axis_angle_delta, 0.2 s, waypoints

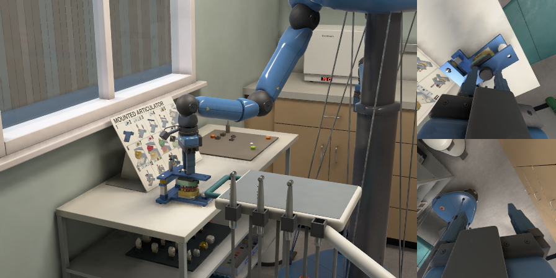R 319 -456 912, 0 0 -100, 0 -100 0, 94. L 80 742 921, 0 -1 -100, -95 31 0, 38. Base. Camera -1419 1698 1563, 79 -55 -29, -57 -82 -1

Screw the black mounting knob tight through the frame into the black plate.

right position: 0.1 0.0 0.1
left position: 0.0 0.0 0.0; rotation: 0.00 0.31 -0.95 0.1; gripper: 0.0
base: 0.0 0.0 0.0
